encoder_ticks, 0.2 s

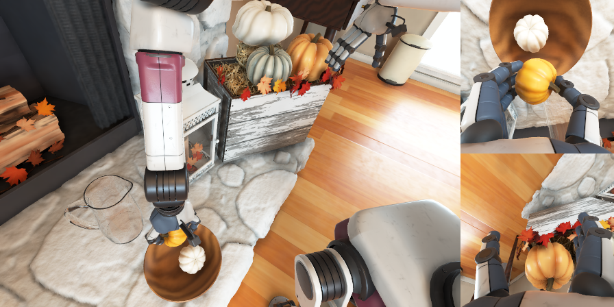R joints 165 -2 30 99 -39 -37 -36, 638 -51 693, 0 0 -100, 0 100 0, 126, tips 0 -75 145, 23 74 147, 0 74 147, -23 74 147. L joints 118 38 -13 101 -42 29 -60, 349 499 379, 4 2 -100, -45 89 0, 54, tips 0 38 145, 23 -30 147, 0 -34 147, -23 -30 147. Torso joints 9. Camera 92 468 962, 64 -22 -74, -20 -97 11
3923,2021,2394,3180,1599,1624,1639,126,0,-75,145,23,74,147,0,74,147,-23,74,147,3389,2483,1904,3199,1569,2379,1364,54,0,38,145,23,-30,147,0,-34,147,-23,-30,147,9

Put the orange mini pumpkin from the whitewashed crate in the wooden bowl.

3925,2022,2395,3180,1599,1623,1639,126,0,-75,145,23,74,147,0,74,147,-23,74,147,3410,2529,1920,3171,1487,2310,1395,39,0,25,143,23,-24,146,0,-26,146,-23,-23,146,8
